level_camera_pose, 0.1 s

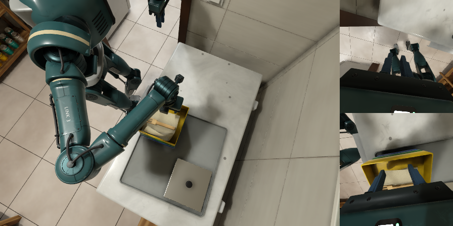R 2 645 224, 3 100 6, 95 -1 -32, 62. L -32 571 609, 0 100 -1, -37 -1 -93, 22. Base. Camera 779, 2 95 30, 100 -2 0
R501661306503600506595499468062 L492643402500600499463499407022 B500500500

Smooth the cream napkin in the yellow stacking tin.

R501662306503600506594499467062
